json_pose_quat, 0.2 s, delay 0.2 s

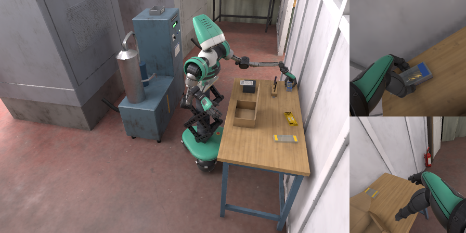R 364 -436 257, 65 44 -61, 58 -82 3, 96, tips 15 -12 123, 21 106 124, 4 106 125, -13 107 122, -28 104 102. L 634 476 21, 7 -18 -98, -97 -26 -2, 39, tips 15 -19 124, 24 -73 125, 6 -73 125, -10 -43 56, -22 -42 51. Base. Camera 958 -1647 1302, -50 60 -63, 81 58 -9
{"right": {"position": [0.364, -0.436, 0.257], "rotation": [0.123, -0.853, -0.278, -0.424], "gripper": 0.096, "thumb": [0.015, -0.012, 0.123], "index": [0.021, 0.106, 0.124], "middle": [0.004, 0.106, 0.125], "ring": [-0.013, 0.107, 0.122], "little": [-0.028, 0.104, 0.102]}, "left": {"position": [0.634, 0.476, 0.021], "rotation": [0.050, 0.789, -0.607, 0.080], "gripper": 0.039, "thumb": [0.015, -0.019, 0.124], "index": [0.024, -0.073, 0.125], "middle": [0.006, -0.073, 0.125], "ring": [-0.010, -0.043, 0.056], "little": [-0.022, -0.042, 0.051]}, "base": [0.000, 0.000, 0.000]}

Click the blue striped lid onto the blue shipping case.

{"right": {"position": [0.363, -0.437, 0.257]}, "left": {"gripper": 0.048, "thumb": [0.015, -0.013, 0.125], "index": [0.024, -0.078, 0.126], "middle": [0.006, -0.078, 0.126], "ring": [-0.010, -0.042, 0.056], "little": [-0.021, -0.041, 0.051]}}
